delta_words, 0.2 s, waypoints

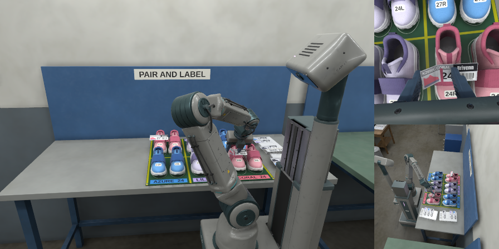R 225 493 1015, -11 86 51, 99 7 10, 48. Base. Camera 585, 0 34 94, 100 -1 0

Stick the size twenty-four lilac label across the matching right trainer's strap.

R left 2 away 1 tipaway 0 B500500500
